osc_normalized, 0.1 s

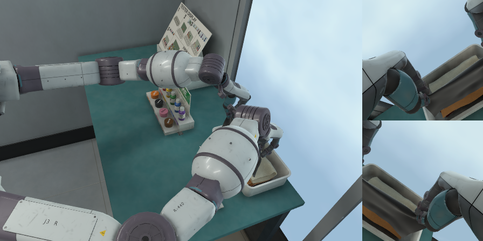R 971 -212 208, 0 0 -100, 100 9 0, 0, tips 22 47 152, 32 58 153, 6 58 154. L 969 -11 212, 0 0 -100, -100 7 0, 0, tips 22 -40 153, 30 -58 153, 6 -55 152. Base. Camera 451 -679 968, 28 65 -70, 93 -36 4

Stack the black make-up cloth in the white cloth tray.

[-0.010, 0.001, -0.036, 0.000, 0.000, 0.000, 1.00, 0.000, 0.000, 0.000, 0.000, 0.000, 0.000, 0.000, 0.000, 0.000, -0.009, 0.002, -0.035, 0.000, 0.000, 0.000, 1.00, 0.000, 0.000, 0.000, 0.000, 0.000, 0.000, 0.000, 0.000, 0.000, 0.000, 0.000, 0.000]
